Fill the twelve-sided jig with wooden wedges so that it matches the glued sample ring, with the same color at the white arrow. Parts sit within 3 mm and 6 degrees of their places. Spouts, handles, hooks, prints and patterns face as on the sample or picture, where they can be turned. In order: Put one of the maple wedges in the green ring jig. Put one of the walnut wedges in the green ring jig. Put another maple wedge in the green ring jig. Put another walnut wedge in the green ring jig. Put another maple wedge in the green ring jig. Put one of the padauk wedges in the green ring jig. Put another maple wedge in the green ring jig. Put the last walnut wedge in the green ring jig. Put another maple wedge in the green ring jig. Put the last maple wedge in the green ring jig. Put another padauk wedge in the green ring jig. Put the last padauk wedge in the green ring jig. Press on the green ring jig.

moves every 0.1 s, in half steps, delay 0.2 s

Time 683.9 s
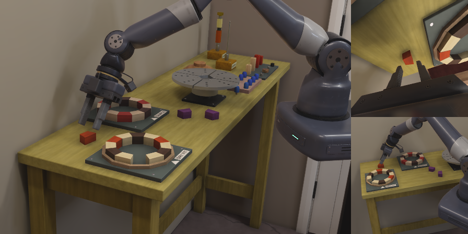C521 R444625565469585457582501443040e533529595

hold
hold
R498510496
R495522493
R496526495
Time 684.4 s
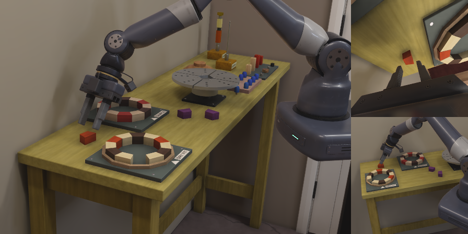C521 R444625565469585457582501442040e533529595

R501522497
R502514499
R502508499
hold
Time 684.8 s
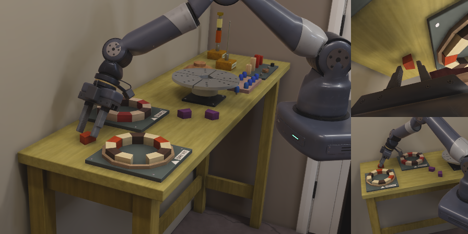C521 R443630563469585457582501442040e531533594

R503500501
R503500501500500500481
hold
R501498502
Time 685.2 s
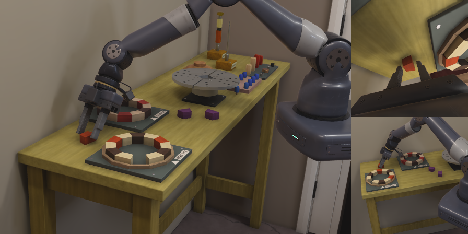C521 R443631563469585457582501442039e530533594

hold
hold
hold
R502482499498500501495
R504466498
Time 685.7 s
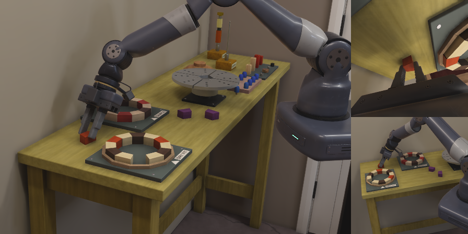C521 R443631563469585457582501442025e530533594

R516454487500508500500
R529452472500518500500
R543460458501528502500
R553472447500536500500
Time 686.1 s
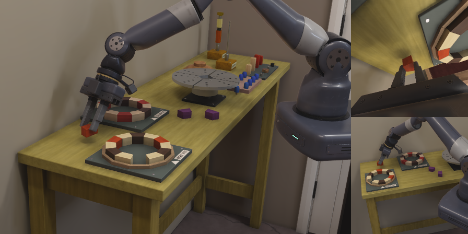C521 R445624561467585458579500439025e533529593

R557482441500538500500
R559490440500536500500
R556494443500536500500
R553494447500536500500
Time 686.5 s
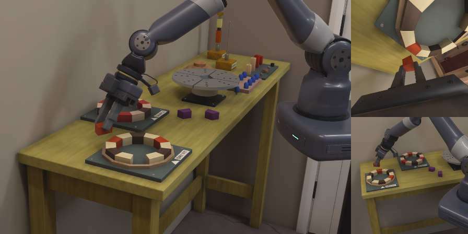C521 R457619549457584468560501420025e543517585

R553496447499536498500
R552498449499534498500
R550500450500534500500
R552502449500534500500
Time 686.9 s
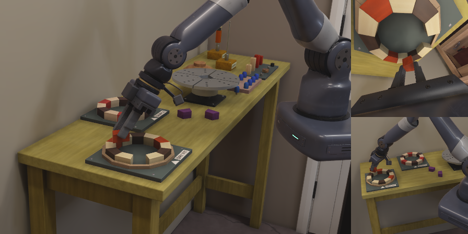C521 R467619538451585479540501408025e552511575

R546506454500532500500
R532512469498524501500
R521512482498516501500
R510504493
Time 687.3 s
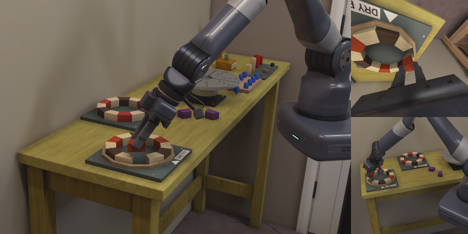C521 R479620526447585493515501401025e558511565

hold
hold
R499510503
R500520504499500498500
R501518506
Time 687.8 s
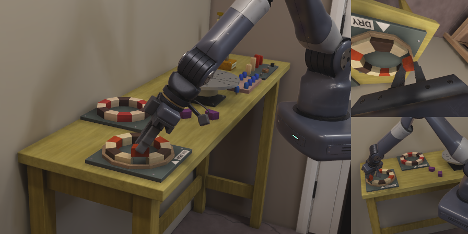C521 R480621524447585495510500401025e559512562

R501512508
R499508509
R499506509
R501508506
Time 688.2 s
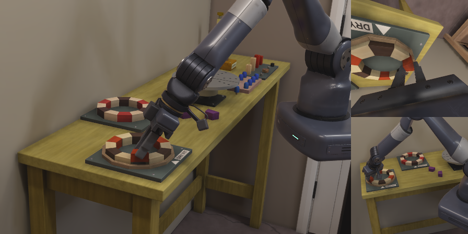C521 R480625525448585495510500401025e557514562

R502510504
R503510501
R502508499
R502504499
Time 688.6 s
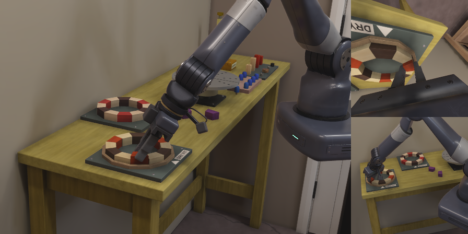C521 R480627526448585495510500400025e556515561

R500502500
R501500502
hold
hold
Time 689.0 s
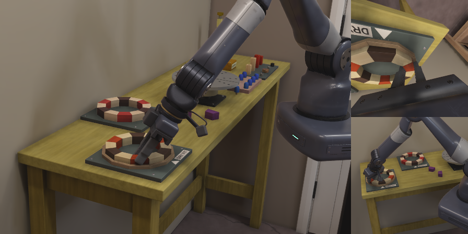C521 R480629526448585495510500400025e556516561

R501500502500500500515
hold
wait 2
R502490499
R502474499
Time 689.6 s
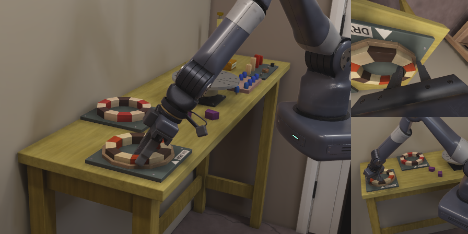C521 R480629526448585495510500400040e555516561

R509456505500496500500
R519442509500492500500
R535432515500486500540
R553426521501480497500
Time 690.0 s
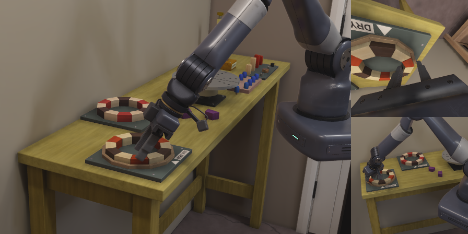C521 R481624526448585494511500401040e558513562

R560422524501476497500
R565426524501474497500
R557442521501476497500
R544462516501480497500
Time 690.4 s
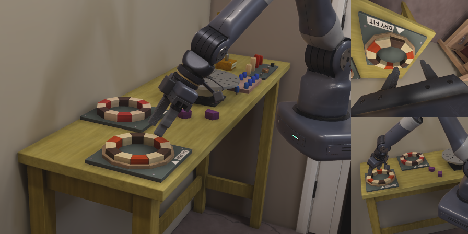C521 R491608529450585487525500403063e570500572

R528480510499488498500
R513492505
hold
hold
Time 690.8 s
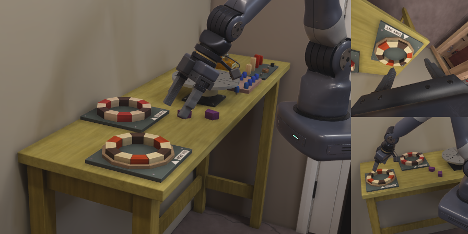C521 R501599533453586480539500408080e580493580

hold
hold
hold
hold
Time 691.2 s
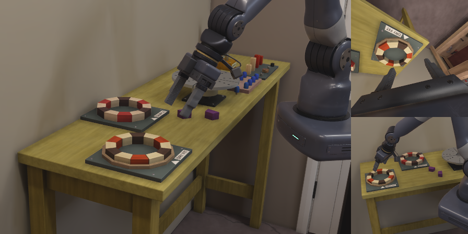C521 R501599533453586480539500408080e581493580

hold
hold
hold
hold
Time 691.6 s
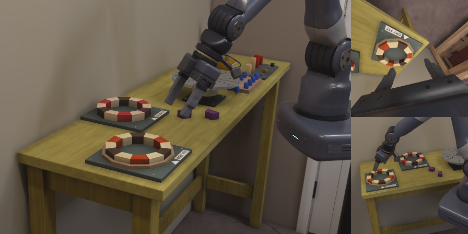C521 R501599533453586480539500408080e581493580

done
